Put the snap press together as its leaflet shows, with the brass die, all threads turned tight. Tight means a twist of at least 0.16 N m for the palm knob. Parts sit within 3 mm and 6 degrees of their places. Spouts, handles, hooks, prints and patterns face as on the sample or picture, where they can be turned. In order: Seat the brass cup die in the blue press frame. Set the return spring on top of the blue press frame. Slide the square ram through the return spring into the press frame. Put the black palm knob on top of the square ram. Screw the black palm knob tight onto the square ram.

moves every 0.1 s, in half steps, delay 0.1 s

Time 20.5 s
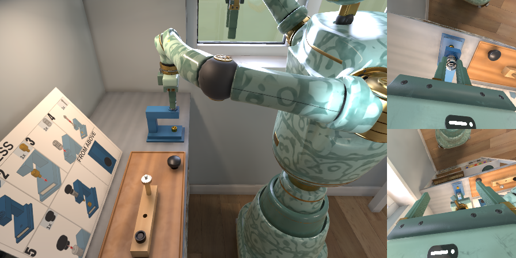C538 R530551427500600500493500400110e551511495 L485615429500600501500501400030e516557363

L500500498500500500500
hold
hold
hold
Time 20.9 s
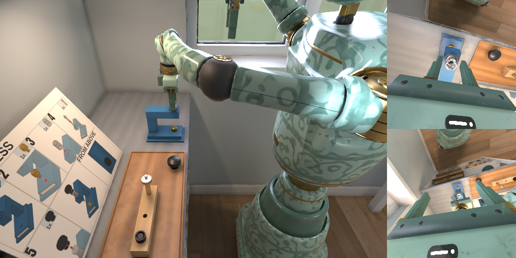C538 R530551427500600500493500400110e551511495 L485615429501600501500501400042e516557363

L508482501
L514464498
L511446481
L503440462500500500506
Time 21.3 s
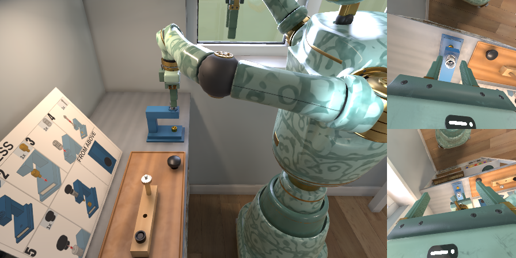C538 R530551427500600500493500400110e551511495 L487611428500600501500501400042e516555362

L492446438
L485458417
L481474404
L480490400
